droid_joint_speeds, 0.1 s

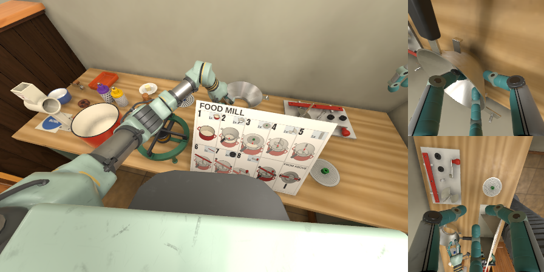R joints 140 65 -127 84 -118 128 3, 440 -506 347, -1 0 -100, -82 57 0, 41, tips 0 -29 147, 25 14 146, -25 14 146. L joints 60 3 -52 60 -145 81 137, 656 -77 71, 27 -50 -82, -40 72 -57, 33, tips 0 24 147, 22 -12 146, -21 -12 147. Torso joints 413. Base. Head 4 57. Camera 97 1 595, 54 4 -84, 7 -100 0

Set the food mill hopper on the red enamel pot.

[0.00, 0.00, 0.00, 0.00, 0.00, 0.00, 0.00, 0.71, 0.000, 0.000, 0.000, 0.000, 0.000, 0.000, 0.000, 0.000, 0.000, 0.00, 0.00, 0.00, 0.00, 0.00, 0.00, 0.00, 0.91, 0.000, -0.095, -0.030, -0.112, 0.066, -0.050, 0.111, 0.067, -0.050, 0.000, 0.000, 0.000, 0.00, 0.00, 0.00]
